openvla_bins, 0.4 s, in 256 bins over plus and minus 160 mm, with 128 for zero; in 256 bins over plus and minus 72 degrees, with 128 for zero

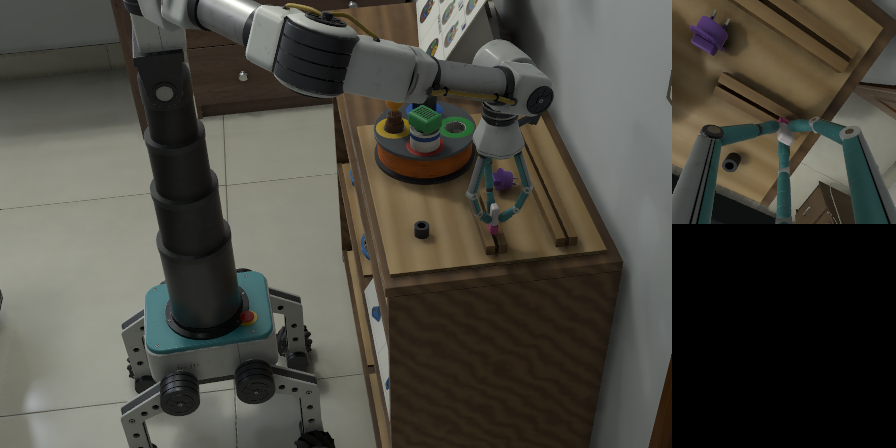R 275 -17 1714, 5 77 64, 12 63 -77, 13, tips 0 -13 199, 12 7 199, -10 6 199. Base. Camera 1174, -5 -76 -64

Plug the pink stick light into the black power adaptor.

128 124 124 128 128 128 0 128 129 128 126 128 127 129 128 128 128 128 128
